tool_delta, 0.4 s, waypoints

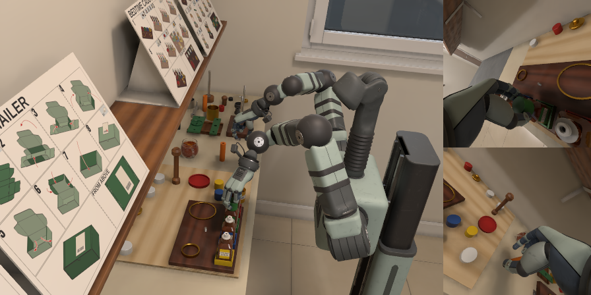R 116 796 1440, 0 100 -1, -96 0 26, 15, tips 13 20 104, 13 58 105, 5 37 62, -8 34 55. L 82 855 1131, 1 100 0, 60 0 80, 27, tips 13 -19 104, 20 -59 105, 5 -59 106, -8 -34 53. Base. Camera 977, 3 51 86, 100 -6 0

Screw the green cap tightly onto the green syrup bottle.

R500500500500500500501t500500500i500500500m500500500r500500500 L500500500499500522485t501487497i500507498m500509497r500500497 B500500500
